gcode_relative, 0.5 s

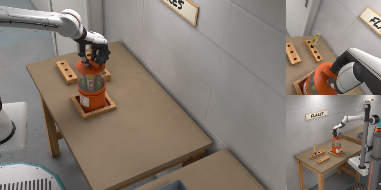R 488 182 260, 0 0 -100, 72 70 0, 18, tips 22 49 175, 29 89 178, 5 88 177, -18 87 173, -39 88 155. Camera 409 -1141 1192, 18 74 -65, 98 -20 5

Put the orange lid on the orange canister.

G91 G1 X-1.0 Y1.0 Z0.9 A-0.3 B-0.1 C-24.7 S3.1
